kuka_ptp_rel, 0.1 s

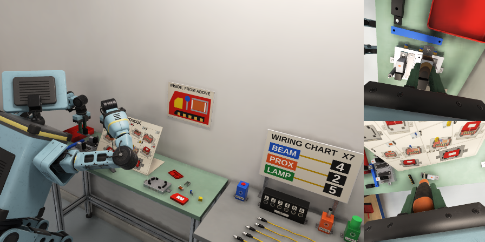R joints 148 71 -70 124 -63 102 -120, 380 -293 250, 26 21 -94, 6 -98 -20, 29. L joints 136 24 -87 97 103 -97 -15, 493 78 123, 0 0 -100, 100 2 0, 21. Torso joints 337. Base. Camera -690 -1332 979, 80 44 -40, 51 -86 6

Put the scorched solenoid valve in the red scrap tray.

R: PTP_REL {A1 -0.28, A2 0.21, A3 -0.14, A4 0.28, A5 -0.16, A6 -0.26, A7 -0.07}
R: GRIP(0.0)
L: PTP_REL {A1 -0.86, A2 3.43, A3 0.26, A4 0.29, A5 -0.97, A6 -0.43, A7 -3.18}
L: GRIP(0.0)
SET_torso({t1 2.1})
